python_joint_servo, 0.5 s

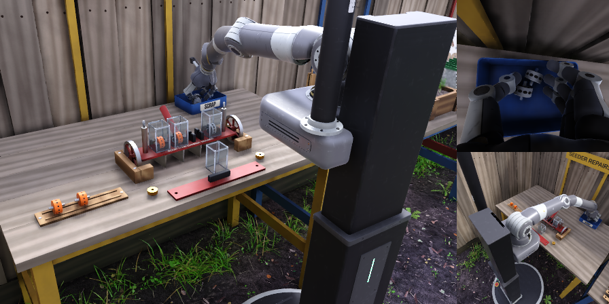R joints -8 92 -45 35 58 36 42, 960 -81 50, 57 -5 -82, 11 -98 14, 44, tips 0 -35 176, 30 35 178, 0 32 178, -30 34 178. Torso joints 898. Base. Camera -634 756 719, 74 -48 -47, -52 -85 4
arm.servo_j([-0.133, 1.604, -0.790, 0.610, 1.019, 0.632, 0.726])
arm.gripper.move(0.044)
arm.move_thumb(0.000, -0.035, 0.176)
arm.move_index(0.030, 0.035, 0.178)
arm.move_middle(0.000, 0.032, 0.178)
arm.move_ring(-0.030, 0.034, 0.178)
torso.move(0.898)
base.move(0.000, 0.000, 0.000)

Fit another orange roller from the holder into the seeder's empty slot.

arm.servo_j([-0.152, 1.543, -0.776, 0.679, 1.015, 0.643, 0.690])
arm.gripper.move(0.047)
arm.move_thumb(0.000, -0.036, 0.176)
arm.move_index(0.030, 0.034, 0.178)
arm.move_middle(0.000, 0.034, 0.178)
arm.move_ring(-0.030, 0.033, 0.178)
